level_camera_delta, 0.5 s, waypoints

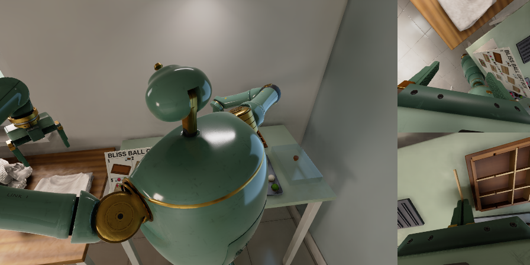R 86 804 1027, 0 100 0, 99 0 14, 2. L -503 458 516, 0 100 0, 69 0 72, 110. Base. Camera 891, -2 61 79, 100 3 0

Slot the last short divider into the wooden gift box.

R586522523501499499498 L500500500
